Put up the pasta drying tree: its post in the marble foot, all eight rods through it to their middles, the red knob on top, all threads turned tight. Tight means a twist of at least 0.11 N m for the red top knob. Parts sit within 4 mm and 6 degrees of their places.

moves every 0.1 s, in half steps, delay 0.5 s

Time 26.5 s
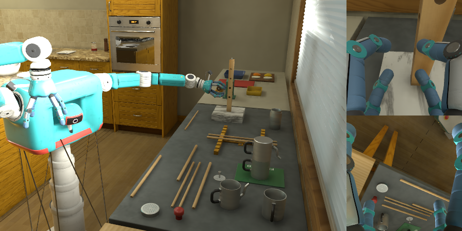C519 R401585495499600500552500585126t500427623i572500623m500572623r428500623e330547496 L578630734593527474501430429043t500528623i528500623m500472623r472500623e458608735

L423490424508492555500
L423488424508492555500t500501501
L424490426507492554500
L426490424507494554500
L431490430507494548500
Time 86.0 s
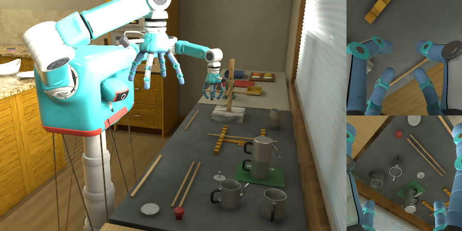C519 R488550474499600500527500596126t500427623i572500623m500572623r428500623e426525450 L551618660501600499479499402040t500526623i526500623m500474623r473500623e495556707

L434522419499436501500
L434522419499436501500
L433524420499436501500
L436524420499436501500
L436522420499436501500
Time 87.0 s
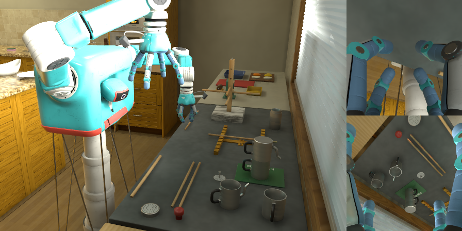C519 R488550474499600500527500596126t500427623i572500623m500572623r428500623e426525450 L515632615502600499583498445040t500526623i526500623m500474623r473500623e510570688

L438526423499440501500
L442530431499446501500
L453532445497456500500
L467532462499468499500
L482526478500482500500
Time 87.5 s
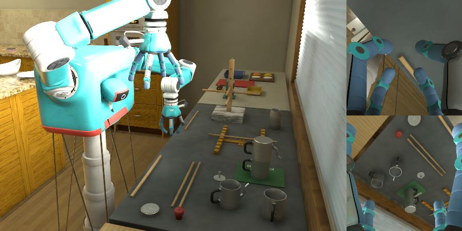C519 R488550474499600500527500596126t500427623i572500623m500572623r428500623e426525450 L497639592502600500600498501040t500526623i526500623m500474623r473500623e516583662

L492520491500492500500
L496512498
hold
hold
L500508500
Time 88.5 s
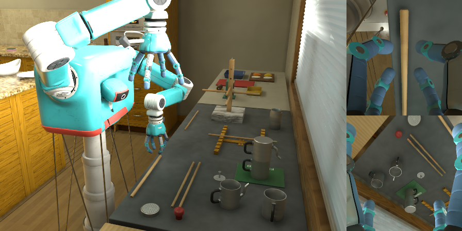C519 R488550474499600500527500596126t500427623i572500623m500572623r428500623e426525450 L483651574502600500588498548040t500526623i526500623m500474623r473500623e511599641

L499522501
L499514501
hold
hold
Lt500496500i496500500m500504500r505500500
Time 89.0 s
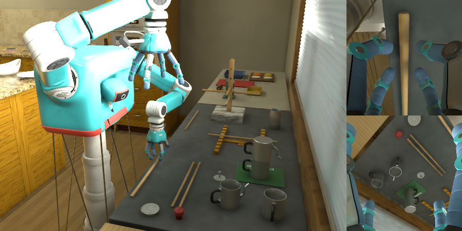C519 R488550474499600500527500596126t500427623i572500623m500572623r428500623e426525450 L483659574500600500588500547040t500526623i526500623m500474623r473500623e509603642

Lt500495500i495500500m500505500
Lt500495500i495500500m500505500r505500500
Lt500495500i495500500m500505500r506500500
Lt500495500i495500500m500505500r506500500
Lt500495500i495500500m500505500r506500500
Lt500495500i495500500m500506500r506500500
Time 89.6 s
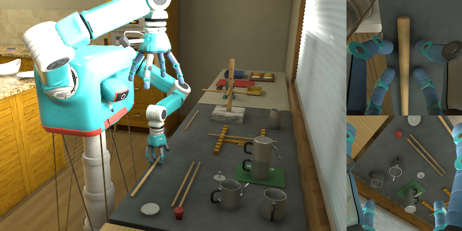C519 R488550474499600500527500596126t500427623i572500623m500572623r428500623e426525450 L483663574500600500588500547039t500526623i526500623m500474623r474500623e508604642

Lt500495500i495500500m500506500r506500500
Lt500495500i495500500m500506500r506500500
Lt500499499i498500499m500502499r502500499
Lt500490494i485500491m500516491r515500491
Lt500481487i472500481m500529480r528500480
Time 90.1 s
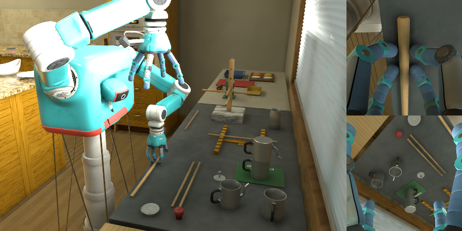C519 R488550474499600500527500596126t500427623i572500623m500572623r428500623e426525450 L483663574500600500588500547023t500518623i519500623m500481623r481500624e508604642

Lt500475483i465500473m500535472r535500472
Li468500476r533500474
Lt500478485m500532475r531500475
Lt500479485
Li469500476
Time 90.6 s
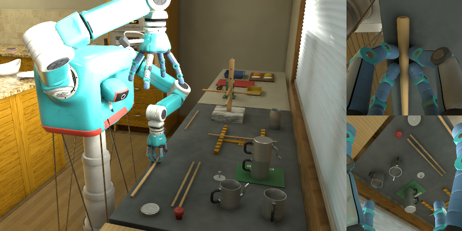C519 R488550474499600500527500596126t500427623i572500623m500572623r428500623e426525450 L483663574500600500588500547016t500514623i516500623m500485623r485500623e508604642

L500498500
L500488500
L499474501
L500458503
L500448506
L505444517e518470513
L512446533e520466530
L518454554
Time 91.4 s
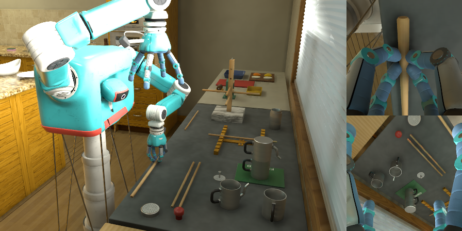C519 R488550474499600500527500596126t500427623i572500623m500572623r428500623e426525450 L483662574500600500588500547010t500511621i513500622m500487622r488500622e508604642

L524462571
L529468583
L533470590
L534472591
L533474593
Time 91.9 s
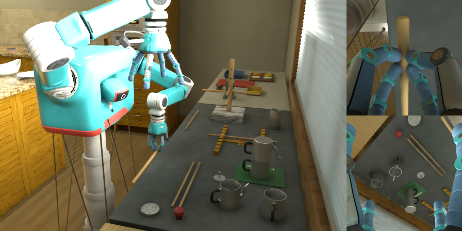C519 R488550474499600500527500596126t500427623i572500623m500572623r428500623e426525450 L485649578500600500588500547010t500511621i513500622m500487622r488500622e512597645

L533472593
L533472593
L534472594
L534472594e448436596
L534472591e443432588
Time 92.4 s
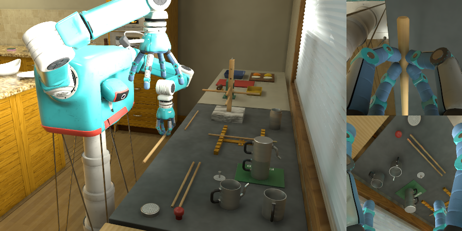C519 R488550474499600500527500596126t500427623i572500623m500572623r428500623e426525450 L493641600500600500588500547010t500511621i513500622m500487622r488500622e513589670

L533474587t500480486i469500475e440436573
L530476579
L525478567
L516484549
L509490530
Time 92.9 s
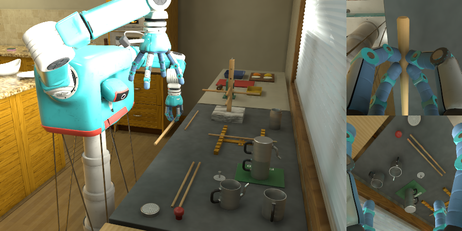C519 R488550474499600500527500596126t500427623i572500623m500572623r428500623e426525450 L503634627500600500588500547010t500511621i513500622m500487622r488500622e502574699

L505494514
hold
hold
hold
hold
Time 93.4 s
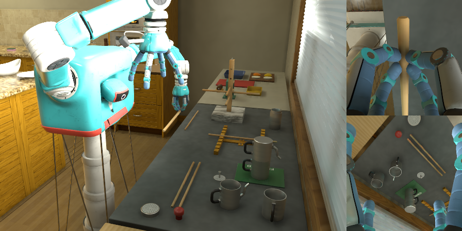C519 R488550474499600500527500596126t500427623i572500623m500572623r428500623e426525450 L511628646500600500588500547010t500511621i513500622m500487622r488500622e488560714

B500500501
B500500510
B500500527
R499498501 L497498503 B500500545
R500498503 L497498503499498499500 B500502555
R503498503 L500498503 B500503559
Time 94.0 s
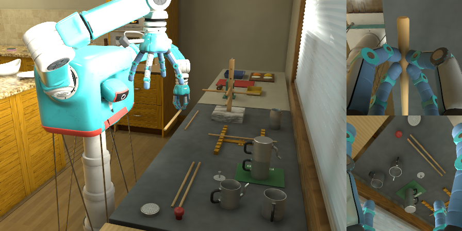C519 R488550474499600500527500596126t500427623i572500623m500572623r428500623e426525450 L512628648500600500588500547010t500511621i513500622m500487622r488500622e487559715

L501498501500500500500 B500504555
B500506543
B500508525
R499498499
R496498496 L500498497
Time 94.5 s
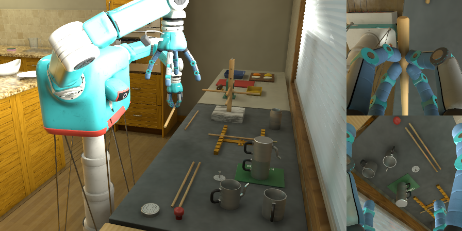C519 R502550484499600500513500599126t500427623i572500623m500572623r428500623e441525451 L502628660500600500580500559010t500511621i513500622m500487622r488500622e471558721

L497496497t500481487i468499475m500532474
hold
hold
hold
hold
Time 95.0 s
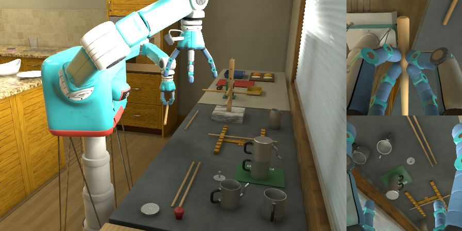C519 R513550493499600500503500600126t500427623i572500623m500572623r428500623e458525455 L494628668500600500574500568010t500511621i513500622m500487622r488500622e453558726

hold
L500492517503492497500 B500500500
L503488538504482493500
L503482561506472492500
L506476579509462489500
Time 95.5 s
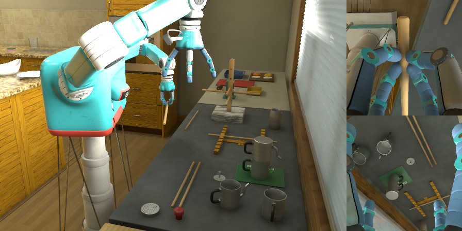C519 R512550493499600500503500600126t500427623i572500623m500572623r428500623e458525455 L493628667500600500574500568010t500511621i513500622m500487622r488500622e453558726

R499498499 L510474589510458485500
L510472595510454485500
L509472599512452486500
L510472601513452485500
L512472599513454485500
